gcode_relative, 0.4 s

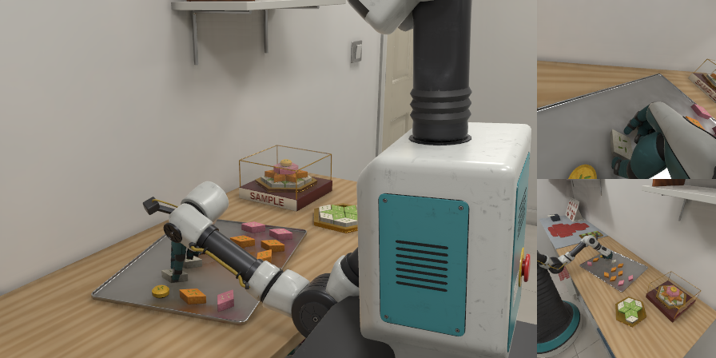R 604 -247 28, 19 17 -97, 65 -76 0, 25, tips 15 19 124, 15 74 126, 7 44 74, -10 40 66, -22 39 59. Base. Camera -116 653 610, 45 -84 -32, -88 -47 -2

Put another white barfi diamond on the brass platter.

G91 G1 X0.2 Y0.2 Z-1.6 A0.0 B0.0 C0.0 S3.2
M100 (thumb) 0.1 4.0 0.1
M100 (index) 0.6 -7.5 -0.4
